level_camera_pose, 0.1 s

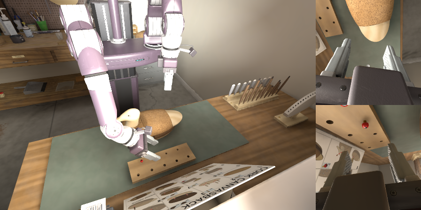R 10 552 342, 69 72 8, -11 0 99, 66. L 54 333 534, 0 100 0, 1 0 100, 59. Base. Camera 644, 3 65 76, 100 -4 0
R502638335569572508489500599066 L514583383500600500501500600059 B500500500

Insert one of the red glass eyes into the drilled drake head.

R502641336569572508488500599066
